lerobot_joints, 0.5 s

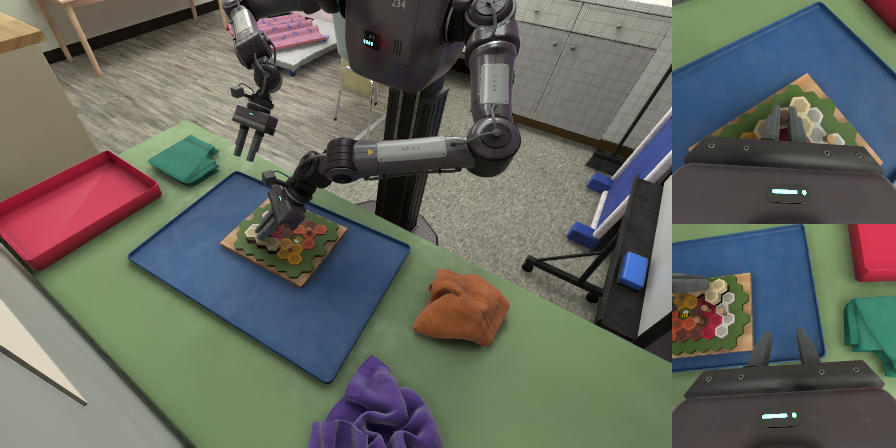R joints 43 69 -62 131 -50 -49 -62, 472 -198 123, 64 8 -76, 11 -99 -1, 36. L joints 59 32 -80 90 -33 -34 -93, 606 3 65, 58 -36 -73, -53 -85 0, 11. Torso joints 698. Base. Camera 950 504 710, -54 -43 -73, -63 78 1
{"right_j1.pos": 43.5, "right_j2.pos": 68.6, "right_j3.pos": -61.5, "right_j4.pos": 130.9, "right_j5.pos": -50.0, "right_j6.pos": -48.7, "right_j7.pos": -61.8, "right_grip.pos": 32, "left_j1.pos": 59.0, "left_j2.pos": 31.9, "left_j3.pos": -80.1, "left_j4.pos": 90.2, "left_j5.pos": -32.7, "left_j6.pos": -33.6, "left_j7.pos": -93.5, "left_grip.pos": 10, "t1.pos": 698.2, "forward.pos": 0.0, "left.pos": 0.0, "turn_left.pos": 0.0}

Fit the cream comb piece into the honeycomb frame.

{"right_j1.pos": 43.5, "right_j2.pos": 68.4, "right_j3.pos": -61.5, "right_j4.pos": 130.9, "right_j5.pos": -50.2, "right_j6.pos": -48.8, "right_j7.pos": -61.6, "right_grip.pos": 32, "left_j1.pos": 59.0, "left_j2.pos": 31.9, "left_j3.pos": -80.2, "left_j4.pos": 89.8, "left_j5.pos": -32.4, "left_j6.pos": -33.3, "left_j7.pos": -93.8, "left_grip.pos": 0, "t1.pos": 698.2, "forward.pos": 0.0, "left.pos": -0.2, "turn_left.pos": 0.0}
